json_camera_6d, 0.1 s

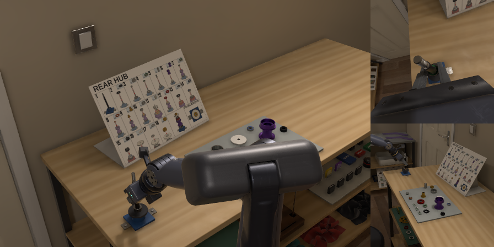R -140 206 1251, -40 41 82, 74 -38 55, 29. Base. Camera 938, -4 -84 -54
{"arm": {"position": [-0.140, 0.206, 1.251], "rotation": [-0.538, -0.830, 0.149, 0.743, -0.383, 0.548], "gripper": 0.029}, "base": [0.000, 0.000, 0.000]}

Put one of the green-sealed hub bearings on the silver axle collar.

{"arm": {"position": [-0.139, 0.225, 1.262], "rotation": [-0.538, -0.830, 0.148, 0.743, -0.384, 0.548], "gripper": 0.000}, "base": [0.000, 0.000, 0.000]}
